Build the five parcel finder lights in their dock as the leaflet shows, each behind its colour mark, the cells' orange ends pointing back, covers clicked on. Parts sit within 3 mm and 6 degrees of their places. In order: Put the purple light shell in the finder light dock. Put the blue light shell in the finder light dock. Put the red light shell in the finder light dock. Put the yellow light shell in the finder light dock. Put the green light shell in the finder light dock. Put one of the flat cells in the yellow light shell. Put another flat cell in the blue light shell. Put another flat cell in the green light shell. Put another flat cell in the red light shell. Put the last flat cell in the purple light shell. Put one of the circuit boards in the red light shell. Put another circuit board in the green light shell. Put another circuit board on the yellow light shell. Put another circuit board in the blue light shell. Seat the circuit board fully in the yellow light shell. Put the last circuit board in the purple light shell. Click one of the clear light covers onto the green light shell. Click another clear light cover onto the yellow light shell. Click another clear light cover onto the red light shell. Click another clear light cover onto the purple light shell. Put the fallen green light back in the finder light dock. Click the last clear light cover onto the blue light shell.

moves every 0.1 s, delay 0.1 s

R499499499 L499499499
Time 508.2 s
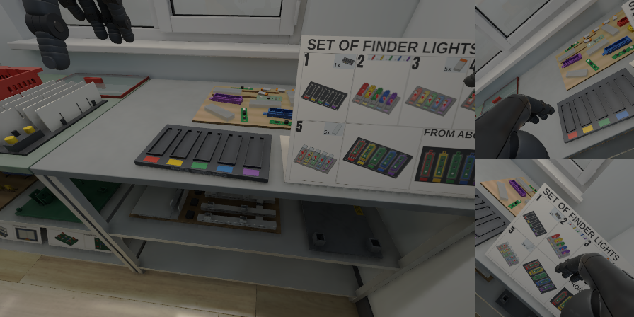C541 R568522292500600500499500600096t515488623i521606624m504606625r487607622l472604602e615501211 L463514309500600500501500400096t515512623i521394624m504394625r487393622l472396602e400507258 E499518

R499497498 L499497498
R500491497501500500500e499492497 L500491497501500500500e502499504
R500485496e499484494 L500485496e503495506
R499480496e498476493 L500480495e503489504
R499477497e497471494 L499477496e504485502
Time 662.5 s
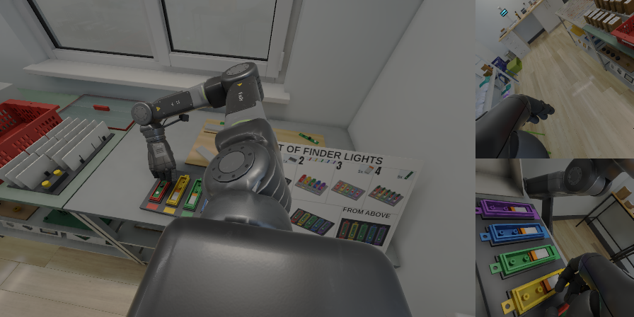C547 R454639355499600500545500411011t518529606i518565608m506543574r490540566l478539559e511561369 L369525217500600500599500485096t515512623i521394624m504394625r487393622l472396602e414529158 E419547

R560499528500482499500
R560499528500483499500e535485494
R559499528500483499500
R559499528500483500500
R559499529501482499500
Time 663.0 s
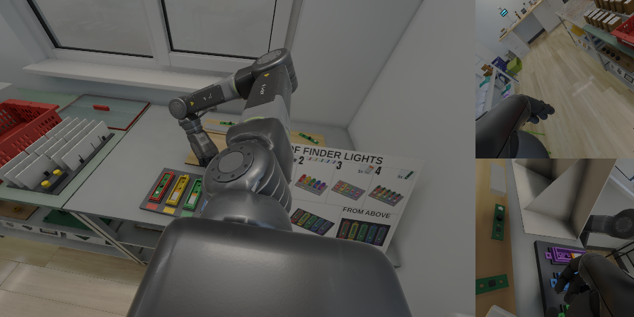C547 R485639370499600499571500429011t518529606i518565608m506543574r490540566l478539559e529552365 L369525216500600500599500485096t515512623i521394624m504394625r487393622l472396602e414529158 E419547

R559499529501482499500
R558499528500483499500e525485488
R559498529500483500500e525486487
R559499529500482500500e524486486
R559499529501482500500
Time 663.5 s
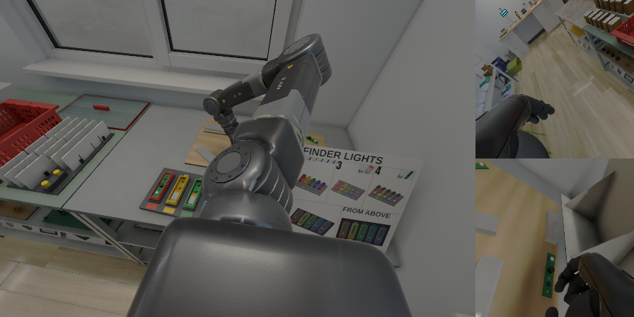C547 R519639387499600499590500457011t518529606i518565608m506543574r490540566l478539559e542544359 L369525217500600500599500485096t515512623i521394624m504394625r487393622l472396602e413529158 E419547

R559499529501483499500
R559498529501483499500
R557498529501482500500e515493489
R559498529501482500500e515496489
R559499529501482500500e513499491
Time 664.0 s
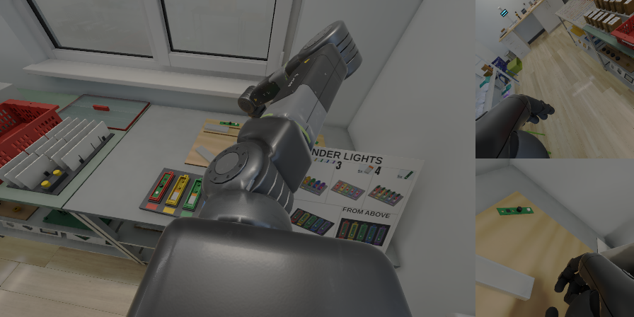C547 R546639401500600500599500484011t518529606i518565608m506543574r490540566l478539559e550539353 L368525216500600500599500485096t515512623i521394624m504394625r487393622l472396602e413529158 E419547

R559499529501482500500e511502493
R557499529501483500500e511507494
R557499529501483500500e511513495
R556501529501483500500e511520496
R550507526501485499500e508527499
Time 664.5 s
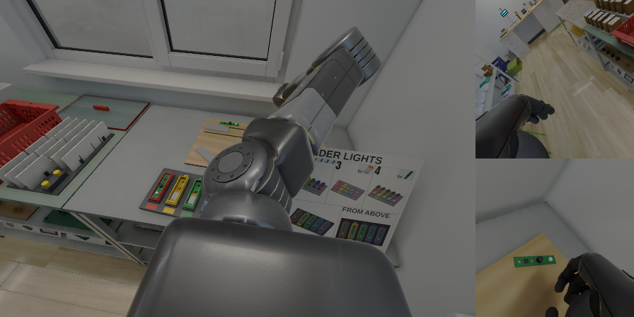C547 R577639416499600499599501515011t518529606i518565608m506543574r490540566l478539559e556543349 L369525216500600500599500485096t515512623i521394624m504394625r487393622l472396602e413529158 E419547

R540514521501487499500e505533502
R524520514501492500500e502533502
R510520507501496500500e501529502
R500513503
hold
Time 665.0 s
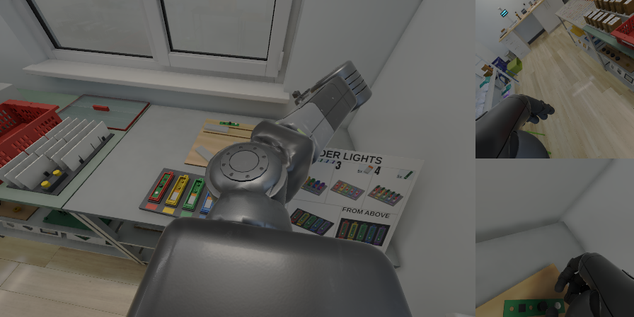C548 R593648423500600499595501531011t518529606i518565608m506543574r490540566l478539559e557557349 L368525216500600500599500485096t515512623i521394624m504394625r487393622l472396602e413529157 E419547

hold
hold
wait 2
R498499499
R497499499
hold
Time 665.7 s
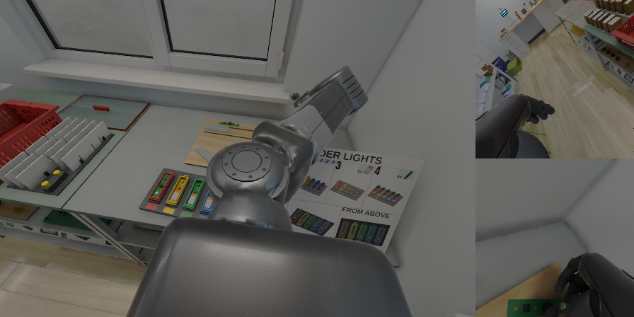C548 R592649424500600500595500531011t518529606i518565608m506543574r490540566l478539559e557557350 L368525216500600500599500485096t515512623i521394624m504394625r487393622l472396602e413529158 E419547

hold
hold
R499502499
R499507498e502511498
R499508499e503514496
R499507499e502513497
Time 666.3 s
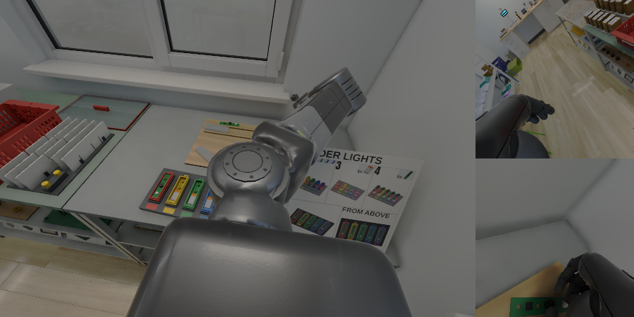C547 R592651424500600500595500531011t518529606i518565608m506543574r490540566l478539559e558561349 L368525216500600500599500485096t515512623i521394624m504394625r487393622l472396602e413529158 E419547

R499505499e501511498
Re501507498
R499499499
hold
R499499499
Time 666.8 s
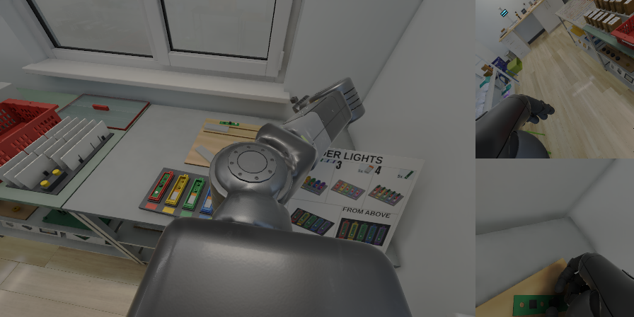C548 R592653424500600500595500531011t518529606i518565608m506543574r490540566l478539559e558563349 L369524216500600500599500485096t515512623i521394624m504394625r487393622l472396602e413529158 E419547

Rt500505500i500495500
hold
Ri500495500
Ri501495500
Rt500501500i501495500
Rt500502500i501495500
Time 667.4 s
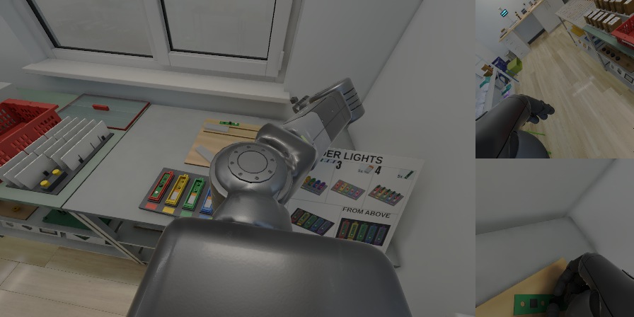C548 R592653424500600500595500531003t518533606i518559608m506543574r490540566l478539559e558563349 L369524216500600500599500485096t515512623i521394624m504394625r487393622l472396602e413529158 E419547

Rt500499500i500499499
Rt500501499i500498498m500500498r500500499l501500499
Rm500500497r500500497l501500497
Rt500503499i500497499m500500497
Rm500500497r500500497
